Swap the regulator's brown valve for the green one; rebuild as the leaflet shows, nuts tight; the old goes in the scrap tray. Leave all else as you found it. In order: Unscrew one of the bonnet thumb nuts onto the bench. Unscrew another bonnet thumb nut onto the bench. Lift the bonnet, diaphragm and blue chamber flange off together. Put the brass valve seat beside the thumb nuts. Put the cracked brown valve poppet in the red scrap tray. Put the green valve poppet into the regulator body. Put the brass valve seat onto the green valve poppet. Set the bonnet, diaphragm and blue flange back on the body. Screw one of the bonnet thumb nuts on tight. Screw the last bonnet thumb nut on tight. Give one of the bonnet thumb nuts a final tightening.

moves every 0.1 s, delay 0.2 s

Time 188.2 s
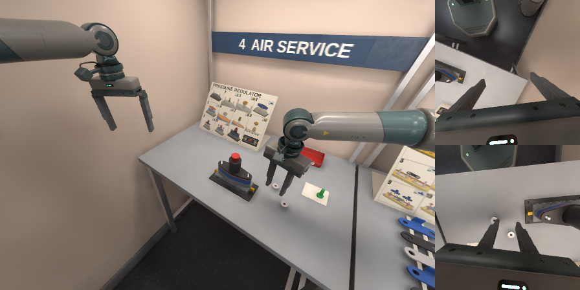C538 R551620344500600500442500581061e630543308 L424577373500600500400500507128e373509305

R445459531500550500500
R446460531500550500500e442471523
R449463530501550500500
R457469525501550501500
R468476518501548501500
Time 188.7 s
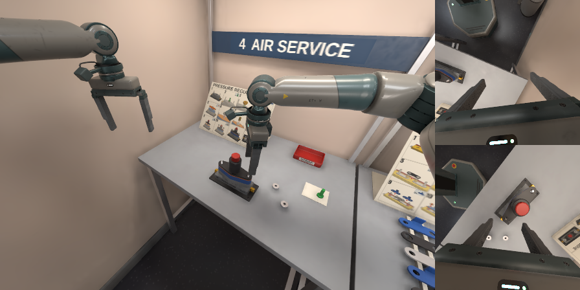C538 R528603358500600499511501599082e607531320 L424577373500600500400500507128e373509304

R482486510501534501500
hold
R499497501
hold
hold
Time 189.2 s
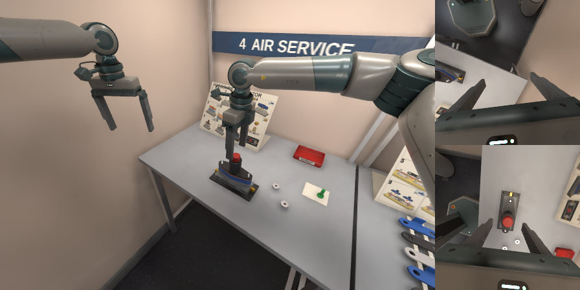C538 R517595364500600500559500581082e593523324 L425577373500600500400500507128e373509304

R501499499500500500500
hold
R502507498
R502520498
R502536498
R502548499
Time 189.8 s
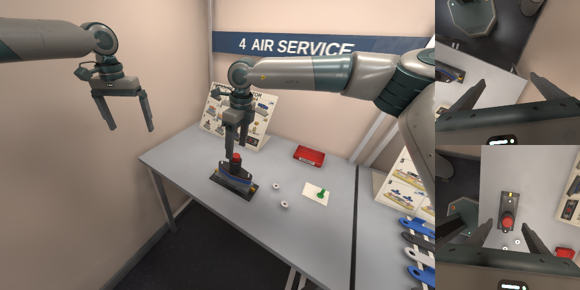C538 R517596364500600500559500581082e593523324 L424577373500600500400500507128e373509304

R502555499
R501557498e498529508
R501549498e497526507
R501536498
R501521499501500500500
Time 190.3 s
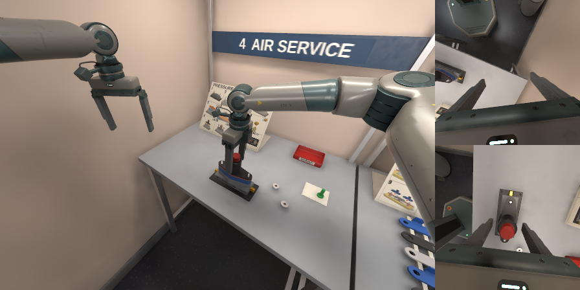C538 R518615364500600499559500581082e593534327 L424577373500600500400500507128e373509304

hold
hold
hold
hold
R501499499500500500460
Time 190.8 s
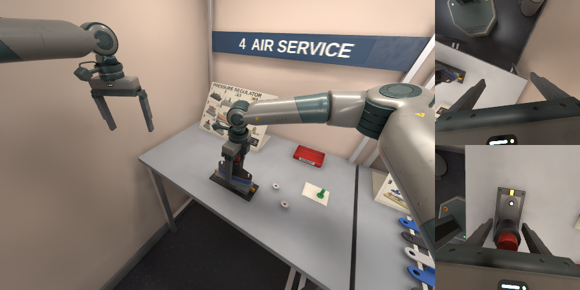C538 R518625364500600500559500581082e593539328 L424577373500600500400500507128e373509304

R501499499500500500460
R501499499500500500460
R501499499500500500490
R501495499500500500490
R501487499500500500490
R501477499
R500467499
